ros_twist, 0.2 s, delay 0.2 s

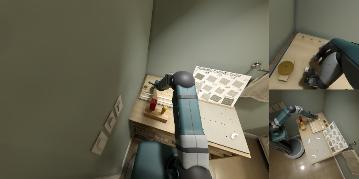R 706 208 48, 12 43 -90, 96 -27 0, 12, tips 17 28 107, 17 66 108, 6 43 74. Base. Camera 13 194 837, 60 18 -78, 28 -96 0

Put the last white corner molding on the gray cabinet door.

twist: {linear: {x: 0.003, y: 0.000, z: -0.045}, angular: {x: 0.00, y: 0.00, z: 0.00}}
gripper: {position: 0.012}
thumb: {thumb_x: 0.000, thumb_y: 0.000, thumb_z: 0.000}
index: {index_x: 0.000, index_y: 0.000, index_z: 0.000}
middle: {middle_x: 0.000, middle_y: 0.000, middle_z: 0.000}
cmd_vel: {linear: {x: 0.000, y: 0.000}, angular: {z: 0.00}}
